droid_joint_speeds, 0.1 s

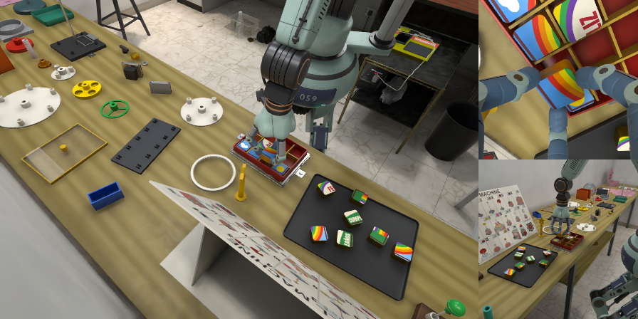R joints 21 23 119 8 29 -113, 371 -149 64, 0 0 -100, 7 100 0, 35, tips 0 -26 146, 22 12 146, -22 13 146. Torso joints 222. Base. Camera 850 -203 609, -63 -3 -78, -10 99 4

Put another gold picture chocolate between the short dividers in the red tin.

[0.00, 0.03, 0.00, 0.01, -0.03, -0.11, 0.86, 0.000, 0.000, 0.000, 0.000, 0.000, 0.000, 0.000, 0.000, 0.000, 0.000, 0.000, 0.000, 0.00]
